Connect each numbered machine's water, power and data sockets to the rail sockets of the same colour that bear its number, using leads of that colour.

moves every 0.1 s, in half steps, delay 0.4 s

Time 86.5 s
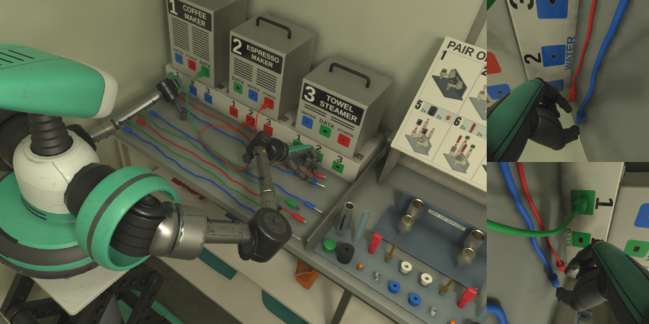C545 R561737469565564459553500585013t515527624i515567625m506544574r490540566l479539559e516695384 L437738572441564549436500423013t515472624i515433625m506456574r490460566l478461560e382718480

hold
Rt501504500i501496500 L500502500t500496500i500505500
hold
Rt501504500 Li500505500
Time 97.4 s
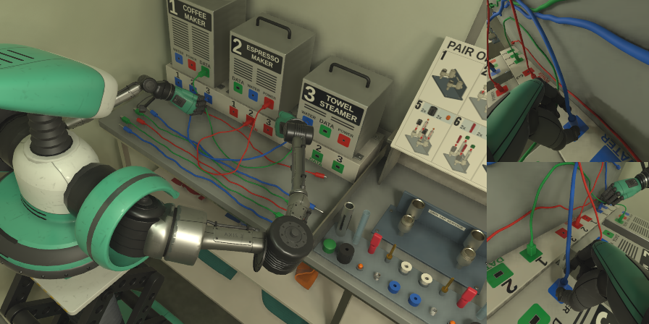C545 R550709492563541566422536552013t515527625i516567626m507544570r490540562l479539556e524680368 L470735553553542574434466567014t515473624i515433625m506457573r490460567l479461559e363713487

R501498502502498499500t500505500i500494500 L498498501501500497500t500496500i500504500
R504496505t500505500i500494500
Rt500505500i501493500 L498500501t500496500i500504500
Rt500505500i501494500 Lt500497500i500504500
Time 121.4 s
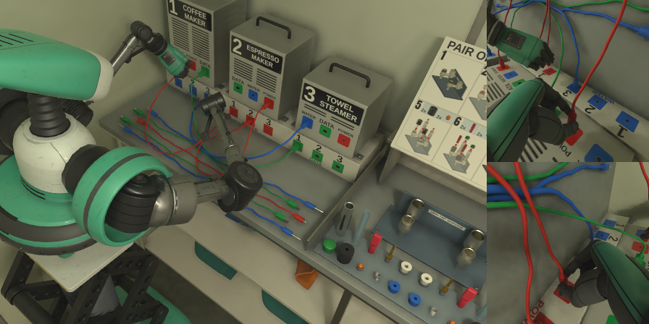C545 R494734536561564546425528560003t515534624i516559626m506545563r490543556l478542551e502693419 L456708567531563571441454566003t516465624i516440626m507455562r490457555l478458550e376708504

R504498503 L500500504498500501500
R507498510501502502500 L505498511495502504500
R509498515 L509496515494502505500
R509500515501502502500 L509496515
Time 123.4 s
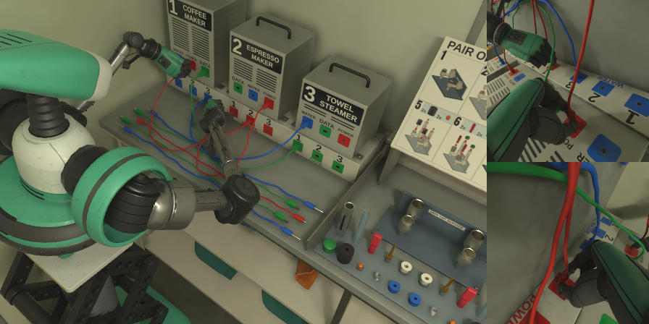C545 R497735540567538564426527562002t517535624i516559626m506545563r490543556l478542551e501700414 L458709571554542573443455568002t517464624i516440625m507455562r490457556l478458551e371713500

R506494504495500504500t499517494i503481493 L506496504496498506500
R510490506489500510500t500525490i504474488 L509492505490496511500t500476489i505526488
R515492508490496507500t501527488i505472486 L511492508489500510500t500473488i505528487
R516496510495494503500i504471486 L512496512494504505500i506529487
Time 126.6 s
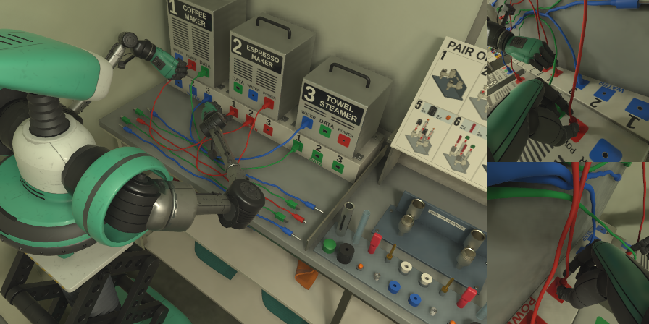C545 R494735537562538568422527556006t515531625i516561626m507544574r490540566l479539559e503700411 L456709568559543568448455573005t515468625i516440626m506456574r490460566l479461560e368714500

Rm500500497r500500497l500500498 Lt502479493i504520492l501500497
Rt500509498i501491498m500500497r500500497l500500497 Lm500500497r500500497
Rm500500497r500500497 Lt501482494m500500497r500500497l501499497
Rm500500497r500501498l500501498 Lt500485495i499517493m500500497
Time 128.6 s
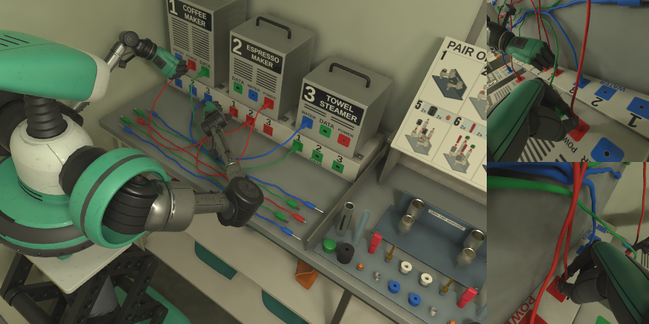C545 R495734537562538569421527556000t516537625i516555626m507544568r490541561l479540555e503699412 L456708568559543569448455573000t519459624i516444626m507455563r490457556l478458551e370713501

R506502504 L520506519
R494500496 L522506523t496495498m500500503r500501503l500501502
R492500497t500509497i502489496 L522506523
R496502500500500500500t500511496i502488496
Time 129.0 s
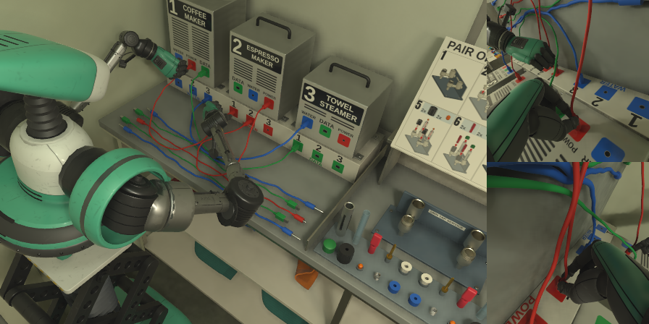C545 R495734537562538569421527556000t516537625i516555626m507544568r490541561l479540555e503699412 L457708568559543568448455573000t519459624i516443627m507456565r490458557l479459552e370713501

Rt501505498i501494498m500500499r500500499
Rt501505498i501494498m500500498r500501498l500500499
Rt501506498i501493497m500500497r500501497l500501498
Rt502508498i502491497m500500497
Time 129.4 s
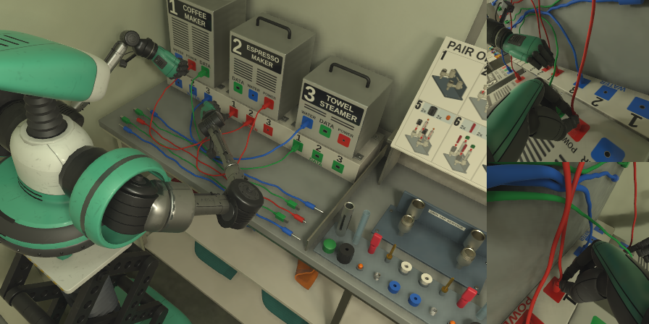C545 R493733536562537569422527556000t515542624i517550625m507544568r490541561l479540555e503700411 L457708569559544568448455573000t521458623i516442627m507456568r490459560l478460555e370712501

R507510506t502510497i502490496r500501498l500501498
R509512509t502511496i502488495m500501498
R511514510t502512496i502487495
R511512510t502511496
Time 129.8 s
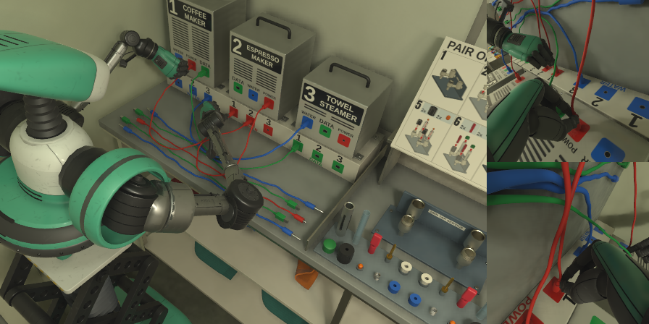C545 R493733536563537569422527556000t514541624i517551625m507544566r490542559l479541553e503700411 L457708569559544568448455573000t521458623i516442627m507456568r490459561l478460555e370712501

Rt502506498i501494498m500499501
Rm500499503r500499502l500499502
R508508507m500499504 L508506507498500501500
Rr500499503l501499502
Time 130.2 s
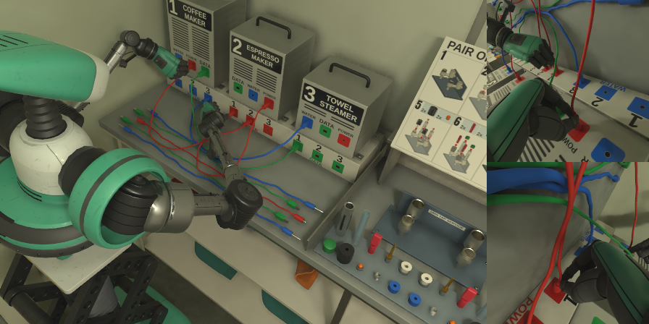C545 R493734536562537569422527556000t514541624i518550625m507545563r490543557l478541552e503700411 L457708569559544568448455573000t521458623i516442627m507456568r490459561l478460555e370712501

R507506506m500500502
Rt502507498i500493497
Rt503507498i501492497
Rt503508497i501490496m500500499r499500499 Lt496494499i502512496
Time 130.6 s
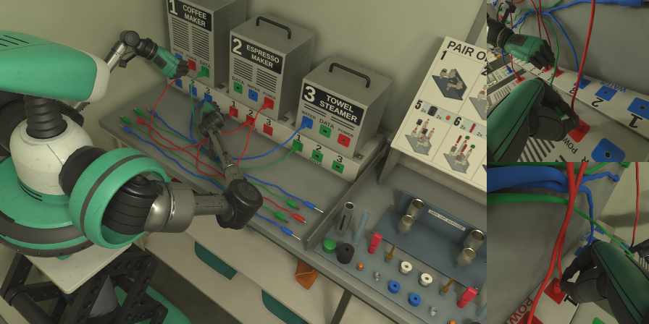C545 R493734537562537569422527556000t514541624i518550625m507544567r490542559l478541554e503700411 L457708568559544568449456573000t520459623i516443627m507456568r490459561l478460555e370712501

L511504510502500499500t497495499i501510497
R504504503t503503499i501496498m500500501r500500501l500500501 L509506509t499499499i500503499
R503504501t503493500i499507500m500500505r500500502l500500503 L508506507504500498500t500501500i500499500
Rt503487501i499514500m499500506l500500503 L507506506t500502500i500499500
R502504499t502485501i498516500m499500505r500500502l500500503 Lt499503500i500498500
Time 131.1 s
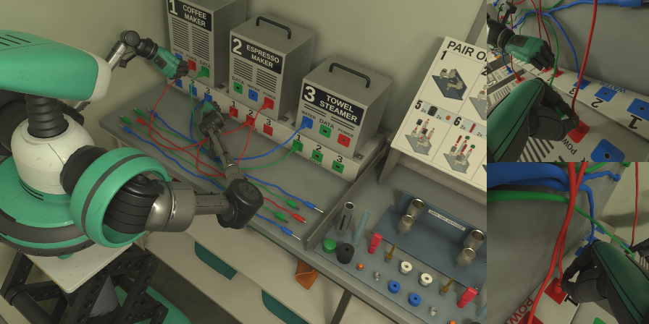C545 R493734537562537569422527556000t512542623i517551625m507544567r490541560l479540554e503700411 L457708568559544568449456574000t520458624i516443627m507456568r490459561l478460555e370712501

Rt502488501i499510500m500500502r500500502 Lt499504500i500498500
Rt500496500m500500501r500500502 Lt498508501i499493499m500500501r500500501l500500501
Rr500500502 L506502504499500498500t496516501i499489498m500500502r500500502l500500502
Rt500501500l500499501 Lt494519502i499492499m500500502r500501503l501501503
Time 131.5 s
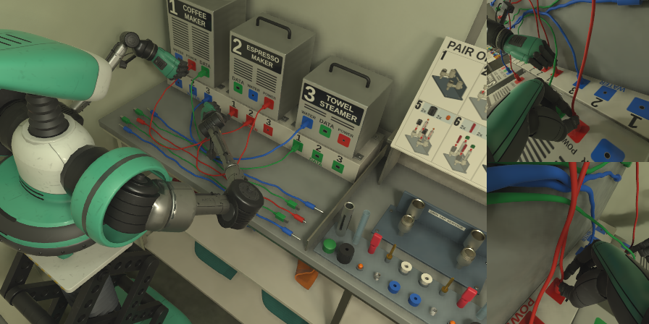C545 R494735537563538568422527556004t515533624i516560625m506544573r490541562l478540557e503700411 L457709568559543569448455573000t521459623i516442627m507456568r490459561l478460555e369713500

Lt493519502i500497500m500500502r500501503
Rt500501500r500499501 Lt497504501i500501500m500500502r500500502l500500502
Lt500496500i500502500m500500502r500500502l500500502
Rl501500500 Lt501493500m500500502
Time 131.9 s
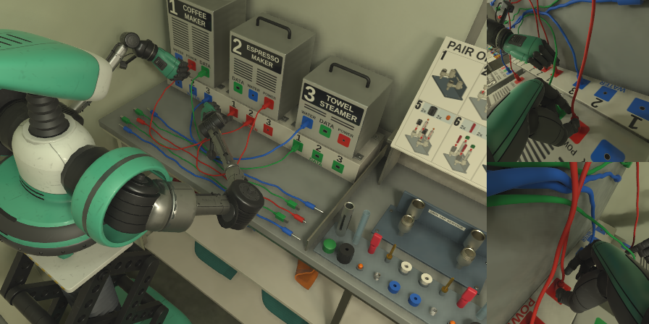C545 R494735536562538568422527556014t515526624i515566625m506544574r490541565l478540558e503700411 L457709568559543569448455573009t519468623i515433625m507456570r490459562l478460556e369713500

R497498499
R496496497 L498500501m499500502
R496494495 L497500499
R495494494 L497498499m500500501
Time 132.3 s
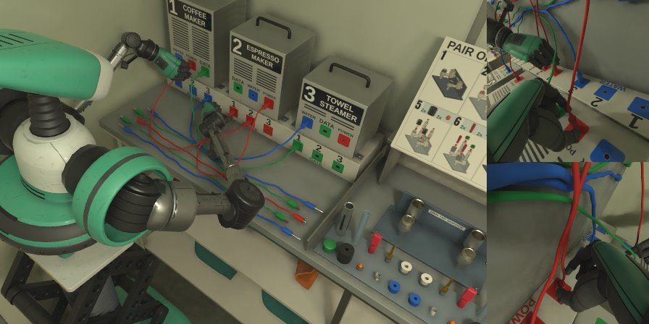C545 R494735537562538568422527556013t515527624i515566625m506544574r490540566l478539559e503700411 L458709569559543568448455573016t515476624i515433625m507456572r490460565l479461559e370713500

R496494495
hold
hold
hold
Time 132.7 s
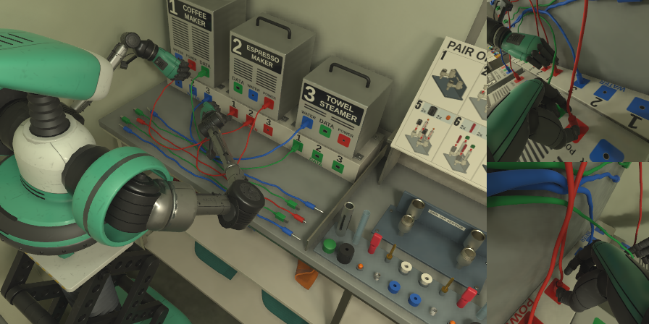C545 R493734536562538568422527556013t515527624i515566625m506544574r490540566l479539559e503700411 L457709569559543568448455573013t515473624i515433626m506456574r490460566l479461560e369713500

hold
L500498500
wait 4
L496498495
L491498491
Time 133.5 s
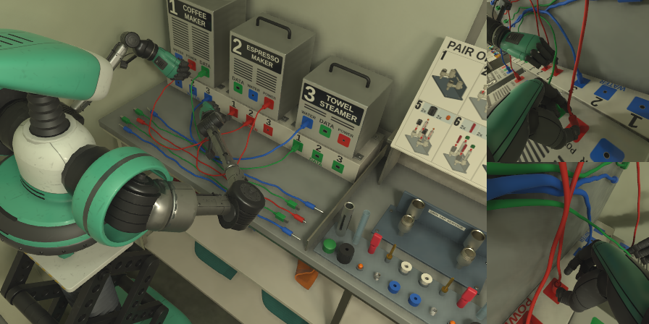C545 R493733536562538568422527556013t515527624i515566625m506544574r490540566l479539559e503700410 L457709569559543568448455573013t515473624i515433626m507456574r490460566l479461560e369713500

L492498493
hold
hold
hold
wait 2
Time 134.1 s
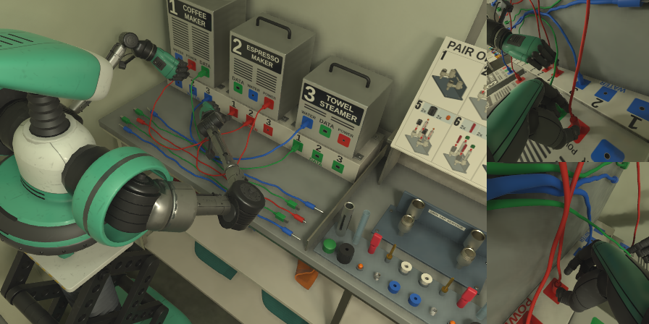C545 R493733536562538568422527556013t515527624i515566625m506544574r490540566l479539559e503700410 L456709568559542569448455573013t515473624i515433626m507456574r490460566l479461560e368714500

L500500500
L501500502
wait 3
L499502498t500495500i500506500
L499504498501498502500
Lt500495500i501506500
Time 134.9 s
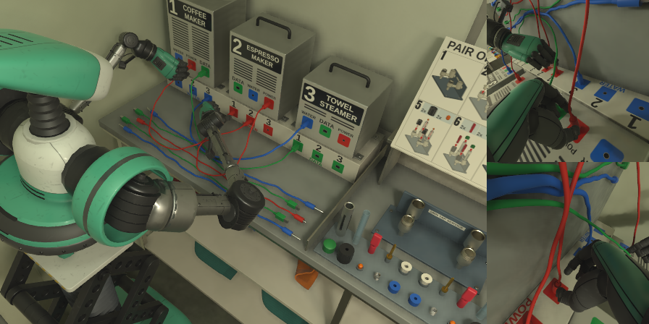C545 R493733536562538568422527556013t515527624i515566625m506544574r490540566l479539559e503700410 L456709568559543568448455573013t515473624i515433626m507456574r490460566l479461560e368713500

L499500498500500500500t500495500i501506500
Lt500495500i501506500
Lt500495500i501506500
Lt500497499i500504499
Lt501488496i502512496m500500498r500500499l500500498
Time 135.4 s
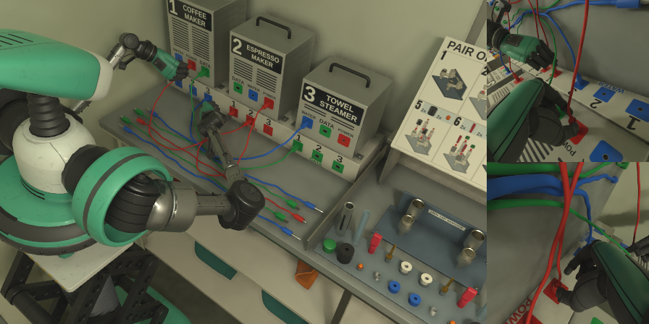C545 R493733536562538568422527556013t515527624i515566625m506544574r490540566l479539559e503700410 L456709568558543569448455572005t515467625i516440626m507456574r490460566l479461560e368714500

Lt501481494i503519493m500500497r500500497l501500497
Lt501480493i503520492m500500497
Lm500500497r500500497l501499497
L503500501m500500497r500500497
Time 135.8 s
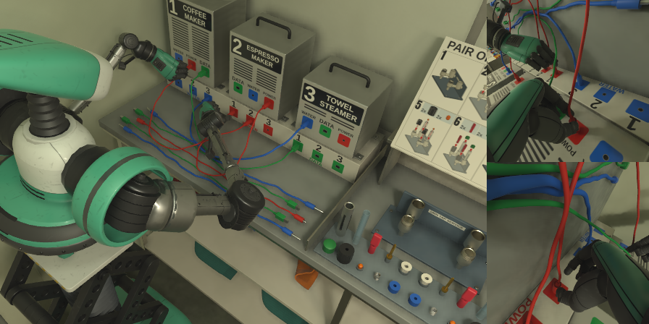C545 R493733536562538568422527556013t515527624i515566625m506544574r490540566l479539559e503700410 L456709568559543569448455572001t515466625i516443626m506456574r490460566l479461560e368714500

L506500504m500500497l500500498
L508500507m500500497r500500497l500500498
L508500507
Lm500500497r500499497l500499498
hold
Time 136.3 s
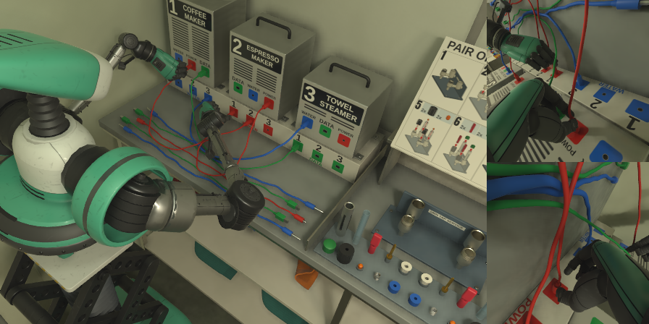C545 R492733536562538568422527556013t515527624i515566625m506544574r490540566l479539559e503700410 L456709568559543569448455572000t516462624i516445626m507456570r490460561l479460555e368714500

Lm500500497l500499498
L508500507m500499498r499499499
L511498508
L514498511
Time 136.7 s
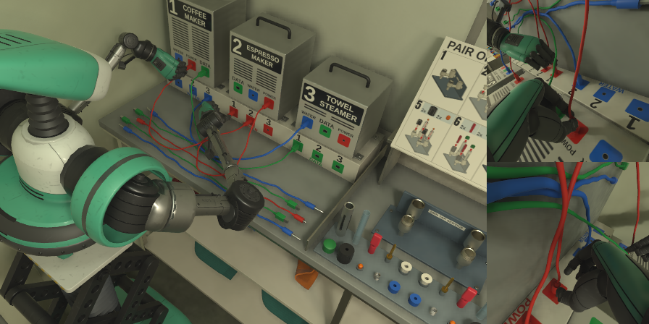C545 R492733536562538568422527556013t515527624i515566625m506544574r490540566l479539559e503700410 L456709568558543569448455572000t517461624i516445626m507456566r491459558l479460553e368713500

L518496514m500500499r500499499l500499499
L518496516
hold
hold
L511502510
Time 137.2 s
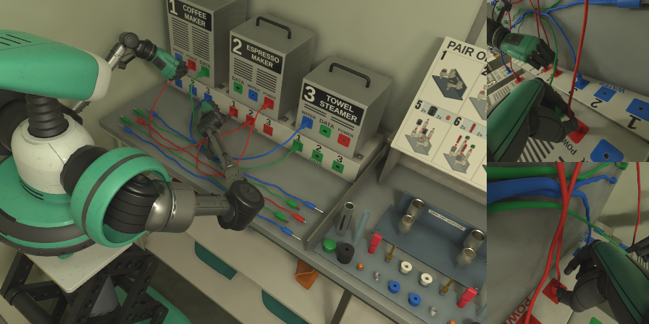C545 R492733536562537569422527556013t515527624i515566625m506544574r490540566l479539559e503700410 L456709568558543569448455572000t517461624i516444626m507455563r490458557l478459551e369713500

hold
hold
hold
L503500501
